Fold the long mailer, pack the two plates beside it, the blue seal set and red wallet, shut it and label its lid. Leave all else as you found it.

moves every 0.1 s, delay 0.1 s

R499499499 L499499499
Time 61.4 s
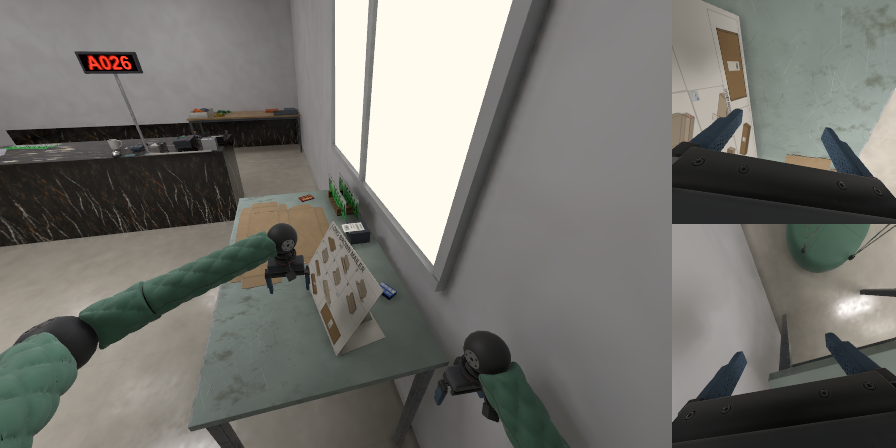C533 R582687322500600500401500486110e619676210 L462662393500600500401500487110e363617316

B500501499
B499505497
B498511494
L498498498 B497516491
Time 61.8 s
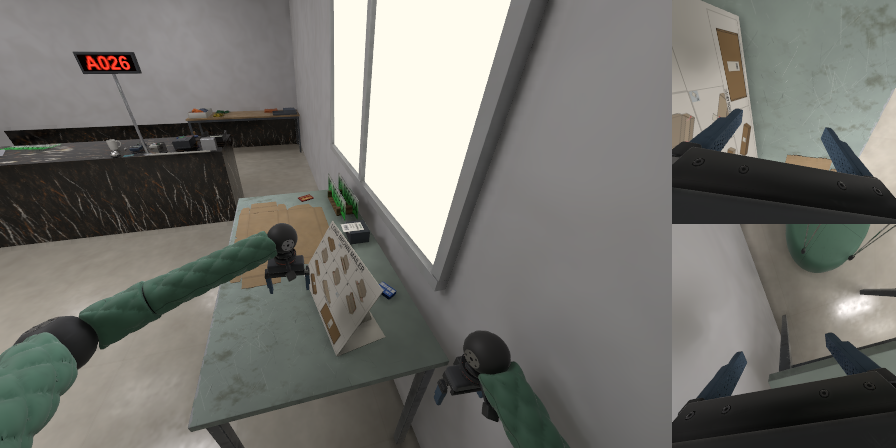C533 R582687322500600500401500486110e619676210 L461662393500600500401500487110e362617315

B496522487
B494527484
B494532481
B493537479
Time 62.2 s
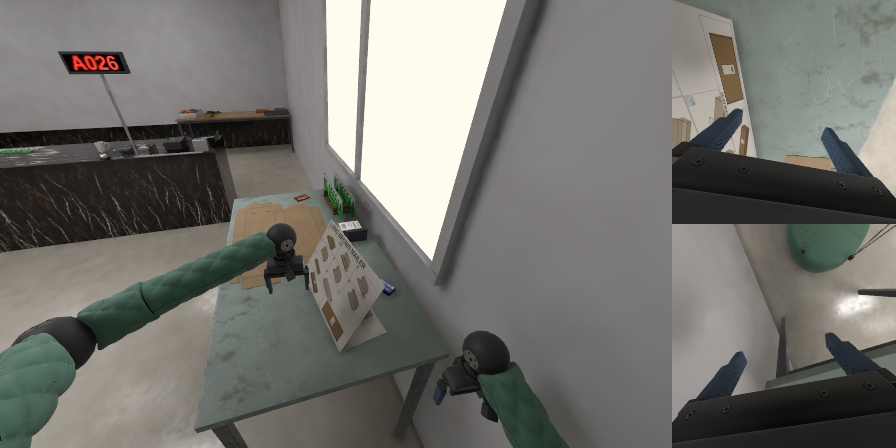C533 R582687322500600500401500486110e620676211 L461662393500600500401500487110e362617315

B492542475
R499498499 B491546473
B491550471
B491554469
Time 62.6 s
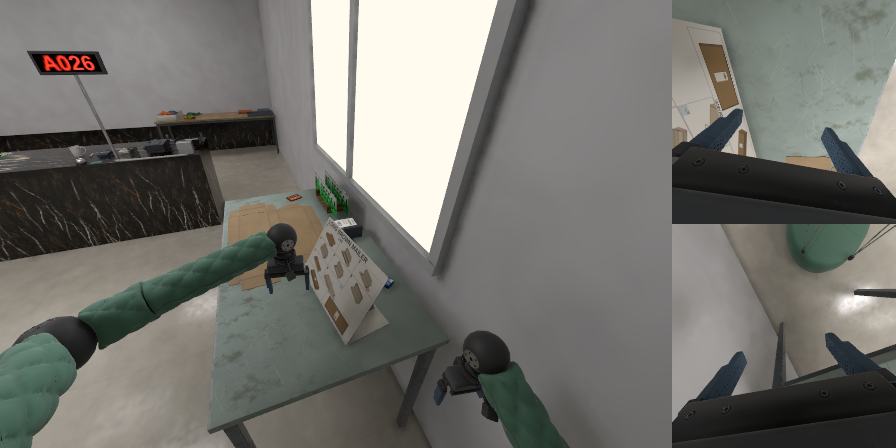C533 R582687322500600500401500486110e621676212 L461662393500600500401500487110e363617315

B490558466
B490561465
B489564463
B489566462
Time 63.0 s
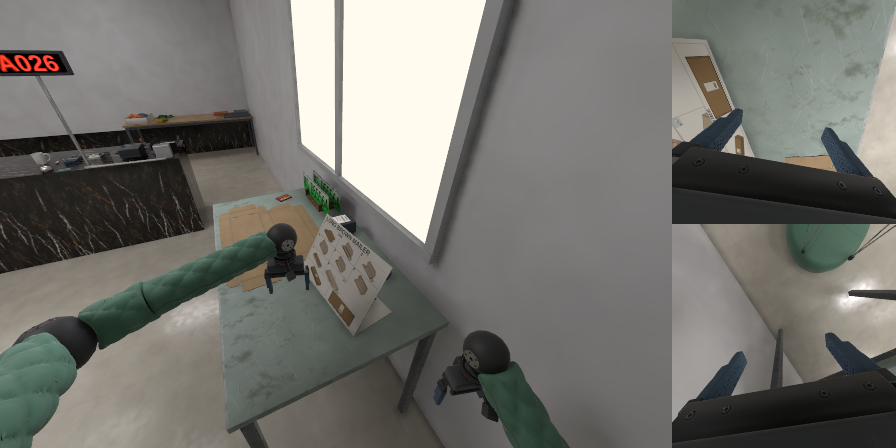C533 R582687322500600500401500486110e622676213 L461662393500600500401500487110e364617315

B488568460
B488570459
B488570459
B488570460
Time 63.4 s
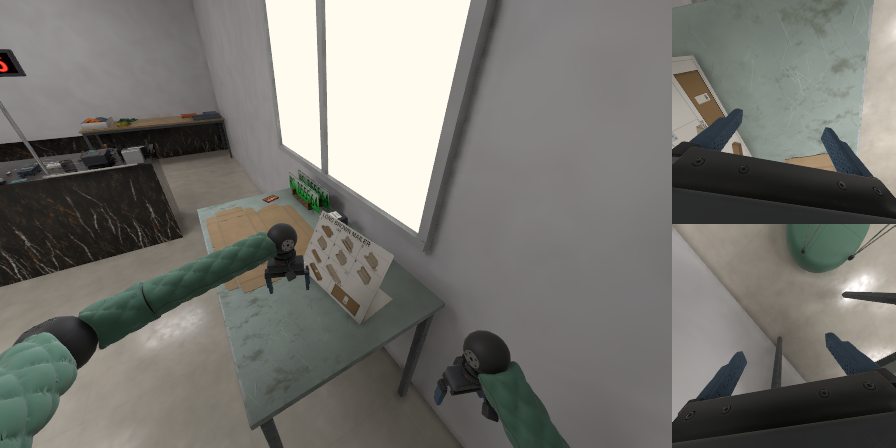C533 R582687322500600500401500486110e622676213 L462662393500600500401500487110e364617315

B488571459
B488570459
B488570459
R500499499 B489569460
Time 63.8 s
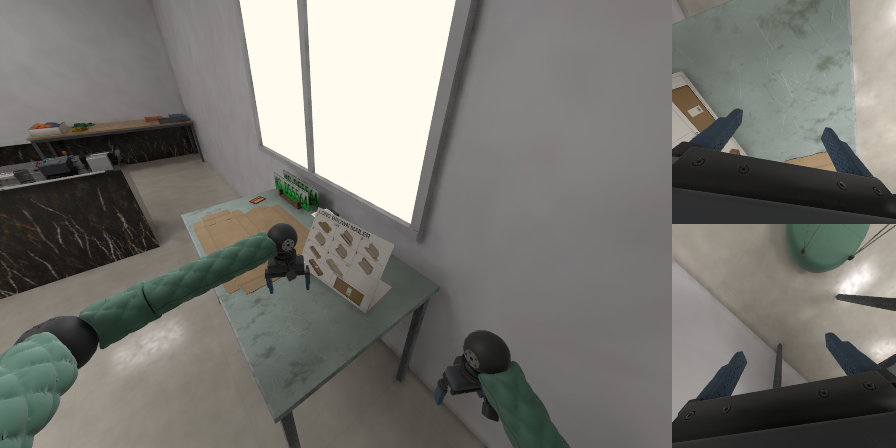C533 R582687322500600500401500486110e623676213 L462662393500600500401500487110e365617315

B489567461
B489563463
B489562464
B490558467
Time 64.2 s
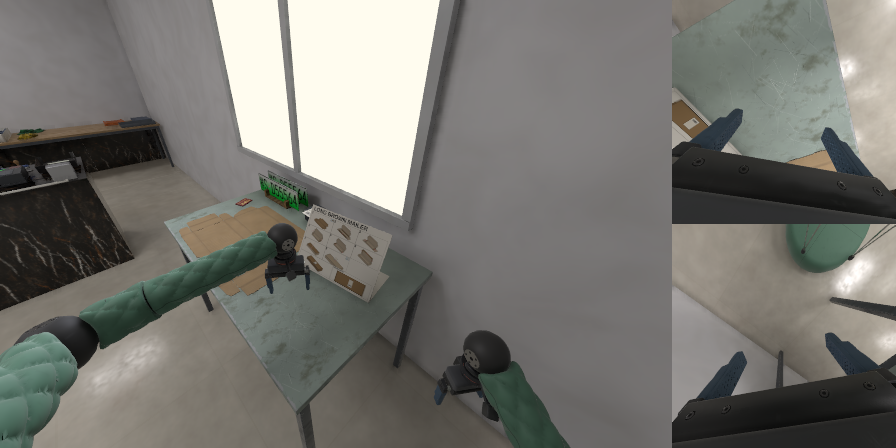C533 R583687322500600500401500486110e623676213 L462662394500600500401500487110e365617316

B490555468
B491551470
B492548472
B492544475
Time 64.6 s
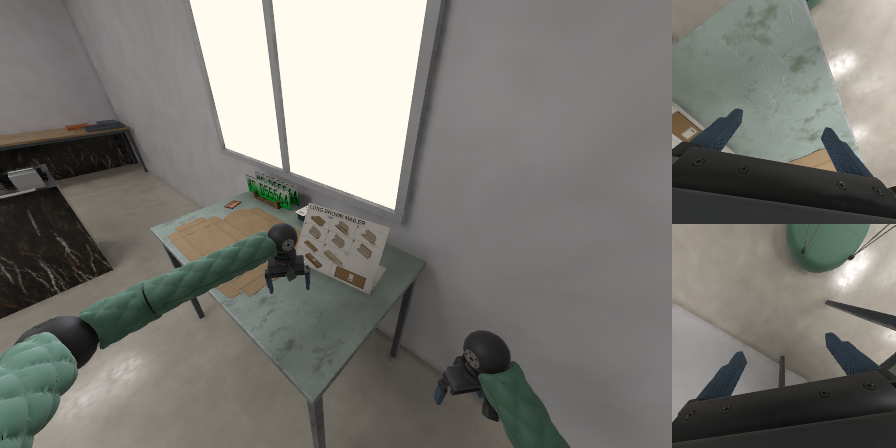C533 R583687322500600500401500486110e622676212 L462662393500600500401500487110e364617316

B493538478
B494533480
B495528483
B495523486
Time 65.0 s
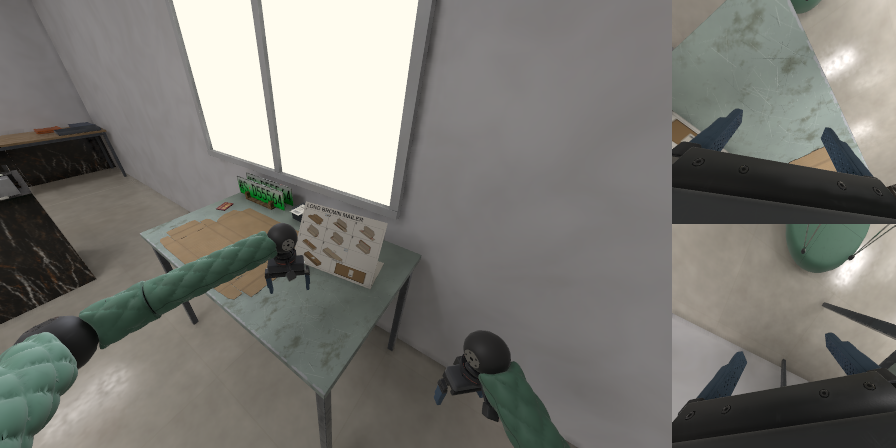C533 R583686322500600500401500486110e622676211 L462662393500600500401500487110e364617316

B496518490
B498512493
B499507496
hold
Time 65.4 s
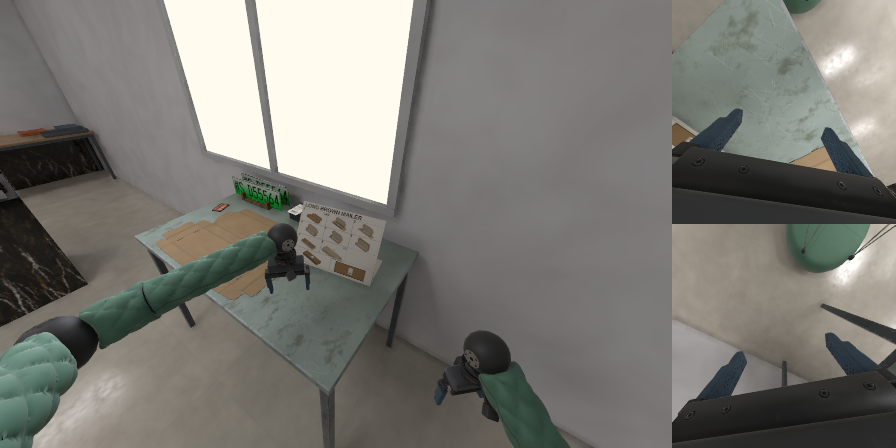C533 R583686322500600500401500486110e620676211 L462662393500600500401500487110e364617316

B500503499
B501507498
B502512496
B502515494
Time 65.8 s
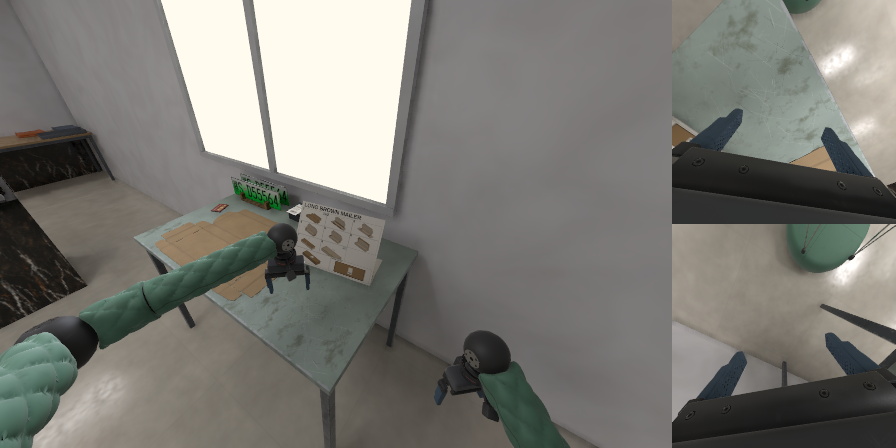C533 R582687322500600500401500486110e618676210 L461662393500600500401500487110e362617316

B502519493
B503523492
B504527491
B504531489
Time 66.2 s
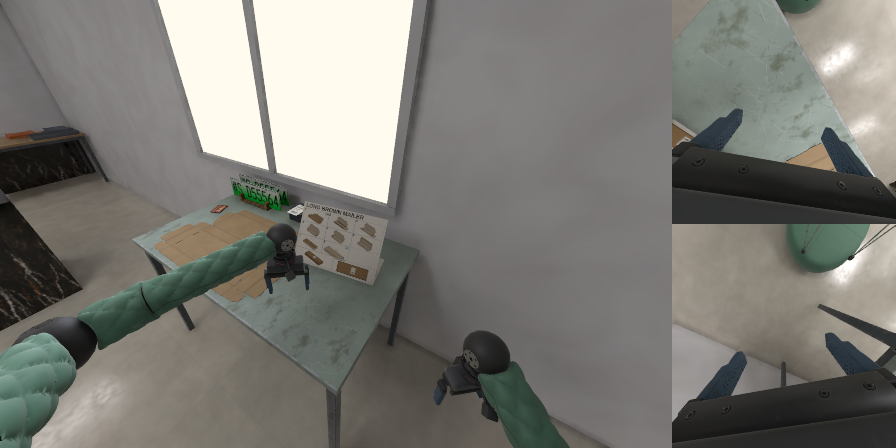C533 R582687322500600500401500486110e620676210 L461662393500600500401500487110e363617315

B504534488
B505538487
B506542486
B506544485
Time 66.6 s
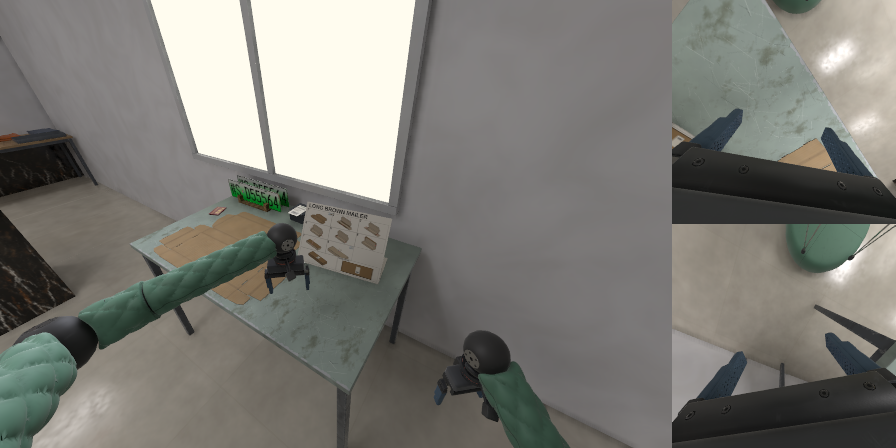C533 R582687322500600500401500486110e620676210 L461662393500600500401500487110e363617315

B506548484
B507550483
B507553482
B508555481
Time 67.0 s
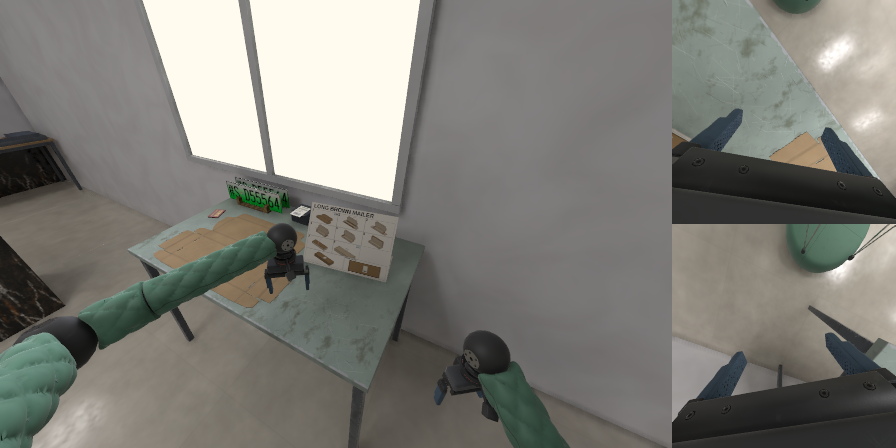C533 R582687322500600500401500486110e622676211 L461662393500600500401500487110e364617315

B508558480
B508560479
B509563478
B509563478
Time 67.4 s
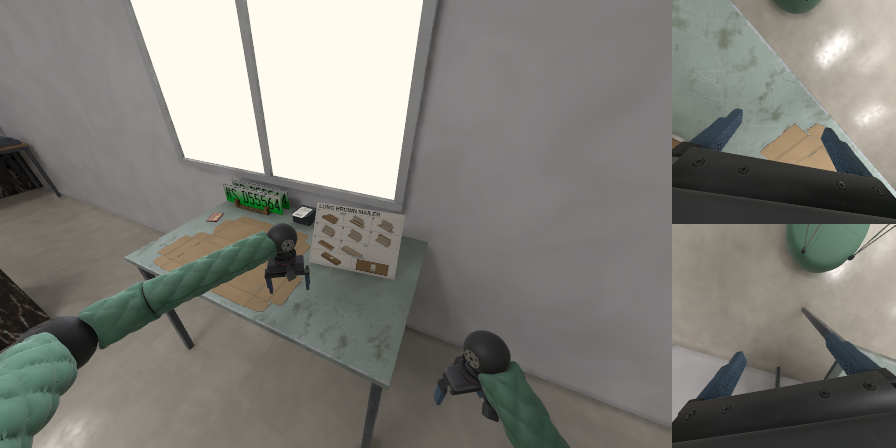C533 R582687322500600500401500486110e622676211 L461662393500600500401500487110e364617315

B509566477
B510569476
B510569476
B510570476
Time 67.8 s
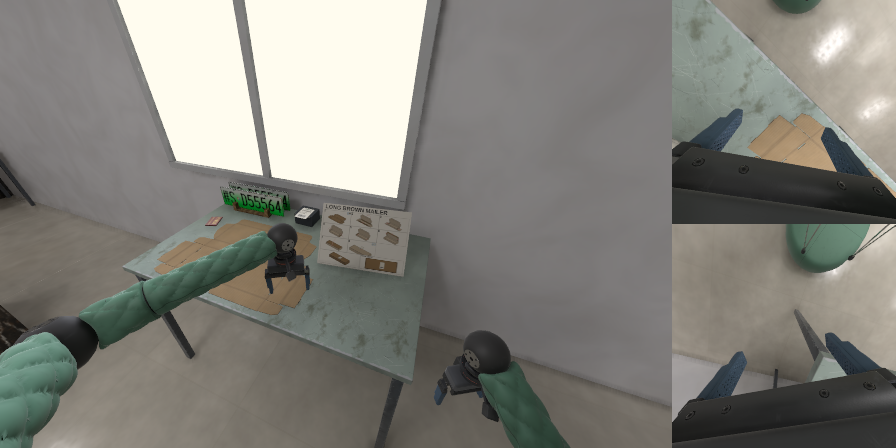C533 R582687322500600500401500486110e622676211 L461662393500600500401500487110e365617315

B510570476
B510572475
B510571476
B510571476
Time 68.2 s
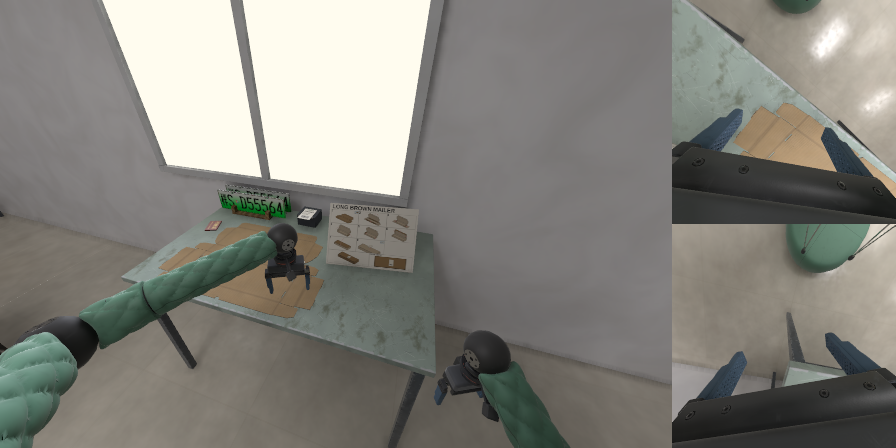C533 R583687322500600500401500486110e623676211 L462662393500600500401500487110e366617315

B510571475
B510570475
B510571476
B510569476
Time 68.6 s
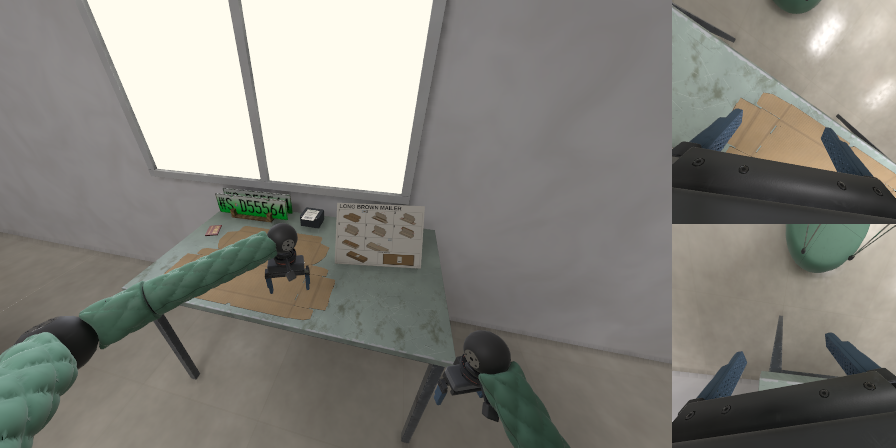C533 R582687322500600500401500486110e623676211 L462662393500600500401500487110e365617315

B510569476
B510568476
B509566477
B509564478
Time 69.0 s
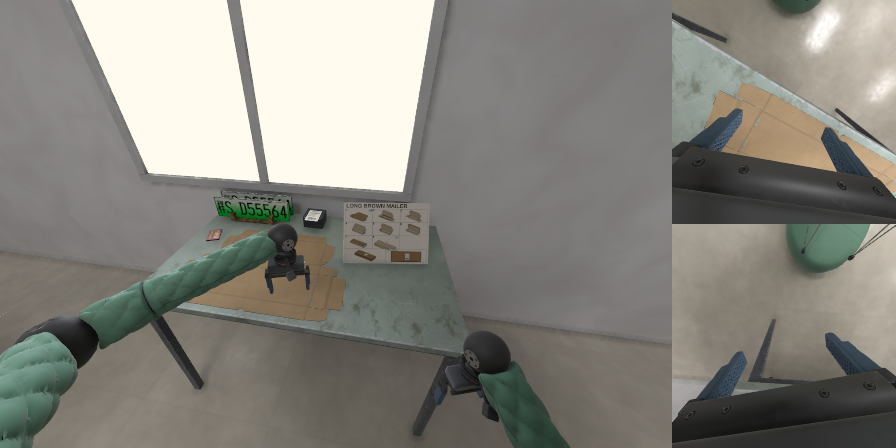C533 R583687322500600500401500486110e623676211 L462662393500600500401500487110e365617315

B509563479
B508559480
B508557480
B508555481
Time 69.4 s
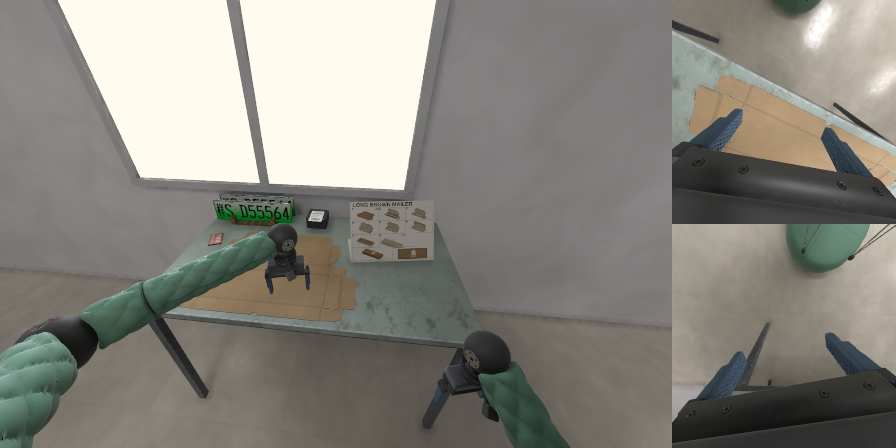C533 R583687322500600500401500486110e623676211 L462662393500600500401500487110e365617315

B507552482
B506549483
B506546484
B506544485
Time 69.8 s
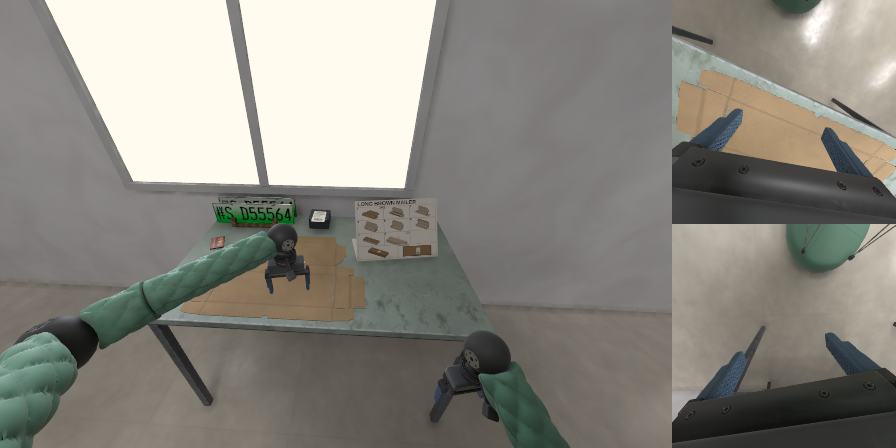C533 R583687322500600500401500486110e622676210 L462662393500600500401500487110e365617315

B506540486
B505537487
B504532489
B504529490
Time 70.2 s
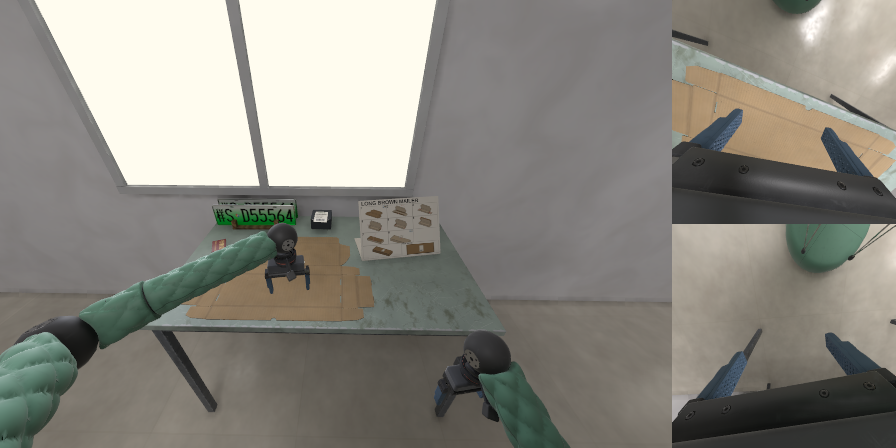C533 R583687322500600500401500486110e622676210 L462662393500600500401500487110e365617315

B503525491
B503522493
B502518494
B502513495
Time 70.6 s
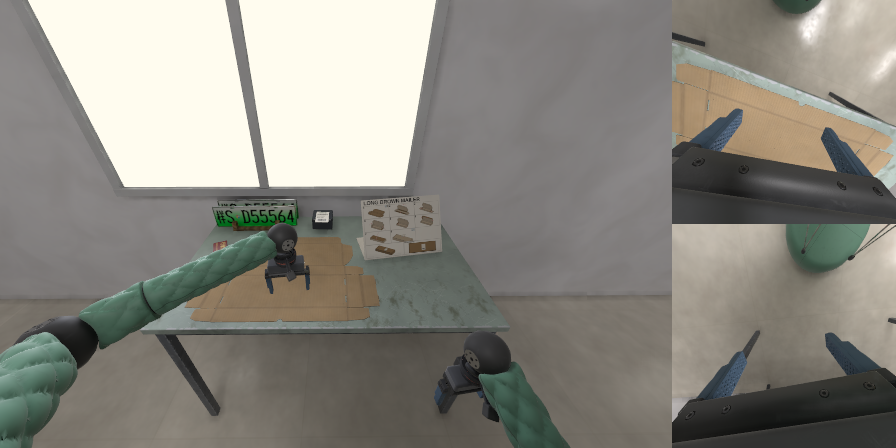C533 R583687322500600500401500486110e621676210 L462662393500600500401500487110e364617316

B501509496
B501506498
hold
hold
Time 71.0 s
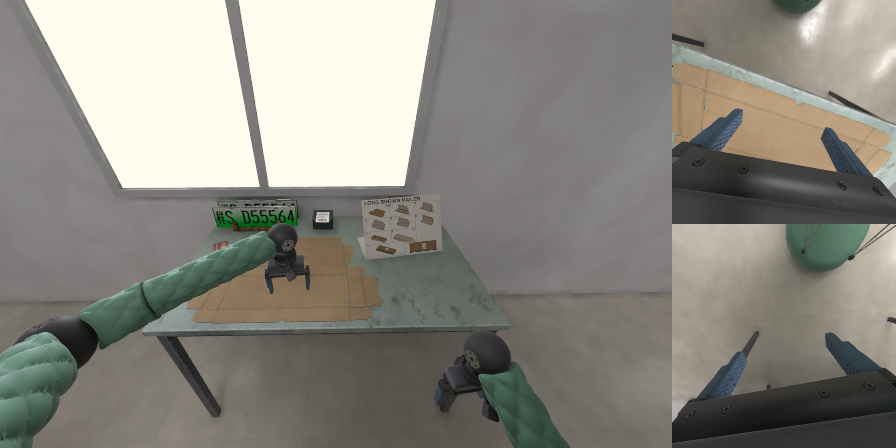C533 R583687322500600500401500486110e620676210 L462662393500600500401500487110e363617316

hold
B500502499
B501509497
B502521493
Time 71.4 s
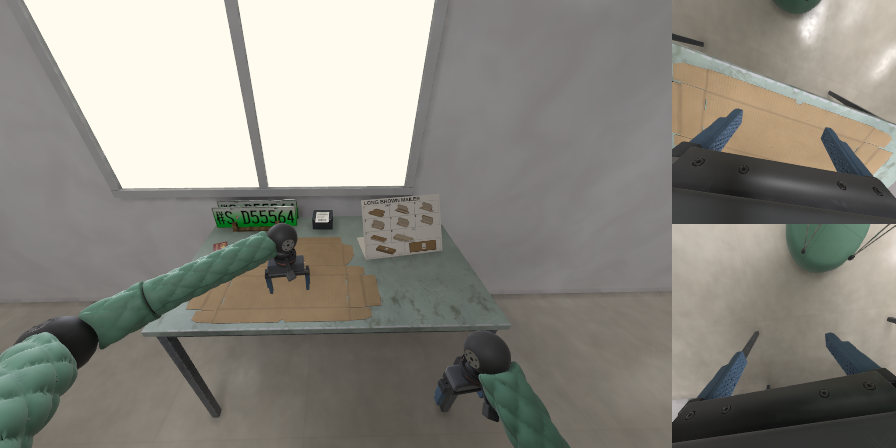C533 R582687322500600500401500486110e619676210 L461662393500600500401500487110e362617316

B504533488
B505543484
B506551482
B507556481
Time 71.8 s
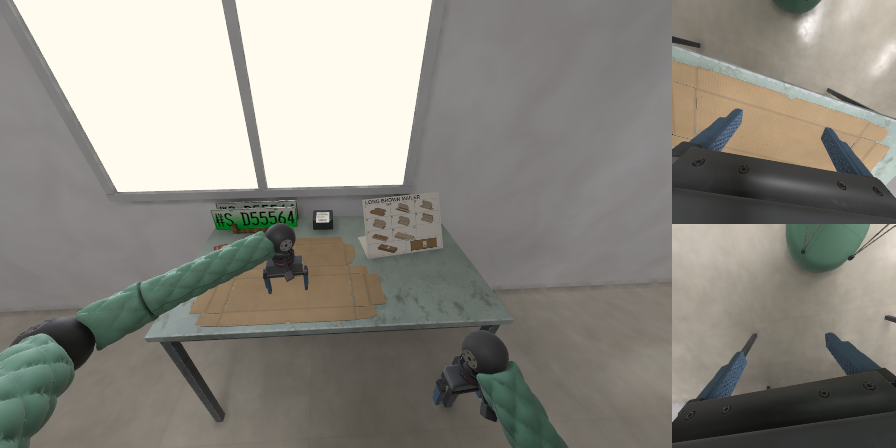C533 R581687322500600500401500486110e620676211 L460662393500600500401500486110e362617314

B507558480
B506556480
B506552482
B505543485
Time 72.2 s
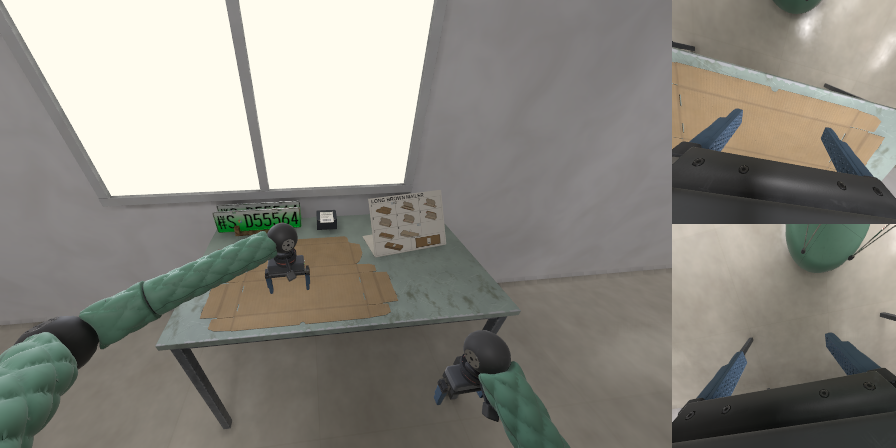C533 R583687322500600500401500486110e623676211 L462662393500600500401500487110e366617315

B504534488
B502521493
hold
hold
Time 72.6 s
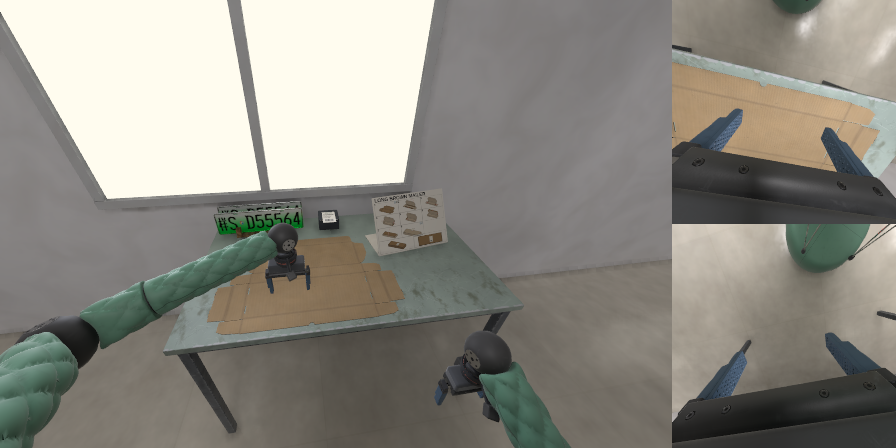C533 R584686322500600500401500486110e622676210 L463662393500600500401500487110e366617316

hold
hold
hold
L497496499
